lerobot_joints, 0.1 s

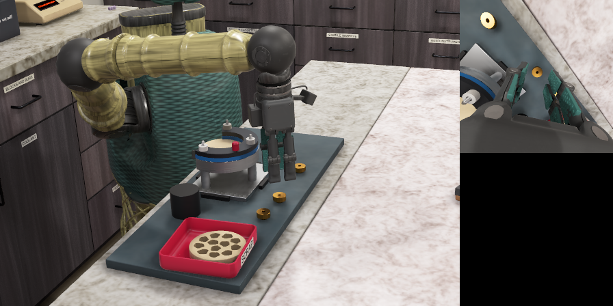R joints 124 17 69 61 125 97 -39, 875 -45 1110, 0 3 -100, 99 -17 -1, 41. Torso joints 431. Camera 2058 -535 1700, -87 29 -40, 34 94 -5
{"j1.pos": 124.4, "j2.pos": 16.7, "j3.pos": 69.3, "j4.pos": 61.2, "j5.pos": 124.6, "j6.pos": 96.6, "j7.pos": -39.4, "grip.pos": 36, "t1.pos": 431.5}

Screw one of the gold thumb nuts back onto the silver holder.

{"j1.pos": 123.4, "j2.pos": 16.9, "j3.pos": 68.9, "j4.pos": 63.0, "j5.pos": 123.0, "j6.pos": 95.9, "j7.pos": -42.6, "grip.pos": 36, "t1.pos": 431.7}
